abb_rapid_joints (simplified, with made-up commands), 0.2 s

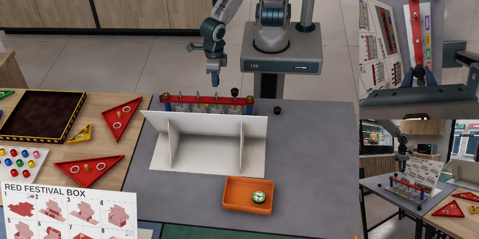R joints 1 19 -30 112 12 52 52, 457 -197 197, 0 0 -100, -100 -2 0, 28. Torso joints 529. Base. Camera 1677 2 1202, -69 -20 -69, -19 98 -10
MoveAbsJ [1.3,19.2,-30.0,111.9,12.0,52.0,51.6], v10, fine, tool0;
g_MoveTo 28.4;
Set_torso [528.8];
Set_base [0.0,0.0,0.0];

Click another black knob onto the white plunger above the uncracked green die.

MoveAbsJ [2.1,21.0,-29.2,113.3,13.4,49.1,50.4], v100, fine, tool0;
g_MoveTo 0.2;
